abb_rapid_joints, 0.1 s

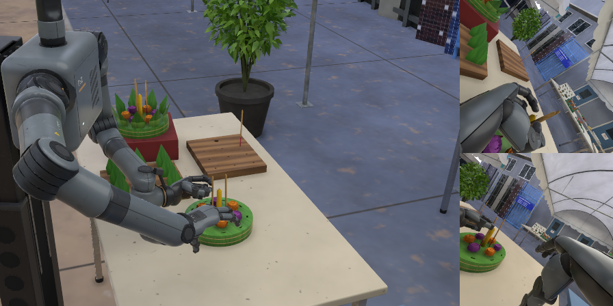R joints 50 85 -89 109 -125 -18 -156, 470 -165 172, 29 41 -87, 66 57 49, 96, tips 17 -13 122, 29 106 123, 6 107 125, -18 107 121. L joints -2 16 -56 106 106 92 7, 454 91 150, 100 -3 -3, -2 -98 20, 8, tips 17 -29 108, 25 -63 109, 6 -43 72, -13 -41 64. Torso joints 768. Base. Camera 547 -1357 1038, -3 88 -47, 100 5 3
T_ROB_R: MoveAbsJ [49.8,85.2,-88.9,109.2,-124.9,-17.7,-155.9], vmax, fine, tool0;
T_ROB_R: g_MoveTo 96.0;
T_ROB_R: Set_thumb [16.9,-12.8,121.9];
T_ROB_R: Set_index [29.1,106.0,123.5];
T_ROB_R: Set_middle [5.6,107.1,124.6];
T_ROB_R: Set_ring [-18.0,106.9,121.1];
T_ROB_L: MoveAbsJ [-2.1,16.3,-56.1,106.0,106.0,92.0,7.3], vmax, fine, tool0;
T_ROB_L: g_MoveTo 8.1;
T_ROB_L: Set_thumb [17.3,-28.9,107.7];
T_ROB_L: Set_index [25.5,-63.5,108.7];
T_ROB_L: Set_middle [5.6,-43.5,72.4];
T_ROB_L: Set_ring [-13.2,-40.8,64.0];
Set_torso [767.5];
Set_base [0.0,0.0,0.0];

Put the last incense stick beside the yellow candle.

T_ROB_R: MoveAbsJ [49.8,85.2,-88.9,109.2,-124.9,-17.7,-156.0], vmax, fine, tool0;
T_ROB_R: Set_thumb [16.8,-12.7,121.9];
T_ROB_R: Set_index [29.1,105.9,123.5];
T_ROB_R: Set_middle [5.6,107.0,124.6];
T_ROB_R: Set_ring [-18.0,106.8,121.1];
T_ROB_L: MoveAbsJ [-2.0,17.3,-57.1,107.6,106.2,93.3,6.9], vmax, fine, tool0;
T_ROB_L: g_MoveTo 8.0;
T_ROB_L: Set_thumb [17.5,-28.9,107.5];
T_ROB_L: Set_index [25.4,-63.7,108.7];
T_ROB_L: Set_middle [5.6,-43.8,74.3];
T_ROB_L: Set_ring [-13.3,-40.2,65.8];
Set_base [0.0,0.1,0.0];
